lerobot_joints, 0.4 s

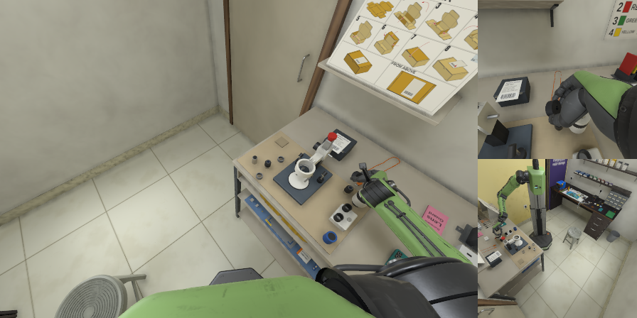R joints -18 50 100 -55 121, 441 -508 157, 55 6 -83, 14 -99 3, 28, tips 14 24 125, 24 67 125, 6 67 125, -10 43 56. Torso joints 897. Base. Camera 122 -8 801, 57 -6 -82, -11 -99 0
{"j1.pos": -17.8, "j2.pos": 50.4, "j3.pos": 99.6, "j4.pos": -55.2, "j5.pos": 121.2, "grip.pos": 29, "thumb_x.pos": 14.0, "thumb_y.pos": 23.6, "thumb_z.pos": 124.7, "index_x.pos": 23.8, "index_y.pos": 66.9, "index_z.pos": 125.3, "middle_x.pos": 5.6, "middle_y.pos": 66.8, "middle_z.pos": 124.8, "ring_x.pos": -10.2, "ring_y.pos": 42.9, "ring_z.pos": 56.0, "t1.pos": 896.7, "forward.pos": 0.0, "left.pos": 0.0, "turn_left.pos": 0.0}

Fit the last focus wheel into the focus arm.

{"j1.pos": -14.5, "j2.pos": 47.1, "j3.pos": 86.9, "j4.pos": -27.5, "j5.pos": 120.0, "grip.pos": 14, "thumb_x.pos": 15.6, "thumb_y.pos": 34.1, "thumb_z.pos": 123.2, "index_x.pos": 23.6, "index_y.pos": 61.2, "index_z.pos": 123.7, "middle_x.pos": 6.4, "middle_y.pos": 63.2, "middle_z.pos": 124.1, "ring_x.pos": -10.2, "ring_y.pos": 43.0, "ring_z.pos": 56.0, "t1.pos": 896.7, "forward.pos": 0.0, "left.pos": 0.0, "turn_left.pos": 0.0}
